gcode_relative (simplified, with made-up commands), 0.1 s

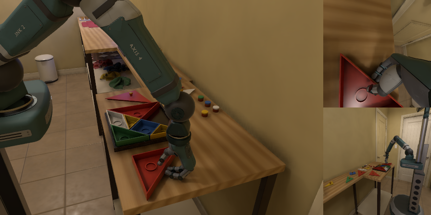R 469 -221 15, -43 42 -80, 57 -56 -60, 17, tips 15 16 124, 20 47 121, 4 48 120. Base. Camera 266 -731 532, 29 83 -48, 94 -34 -1

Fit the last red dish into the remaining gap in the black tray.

G91 G1 X0.0 Y0.0 Z0.0 A0.0 B0.0 C0.0 S9.6
M100 (thumb) 0.1 7.8 1.0
M100 (index) -0.2 -2.2 -1.9
M100 (middle) 1.0 -4.1 -3.0
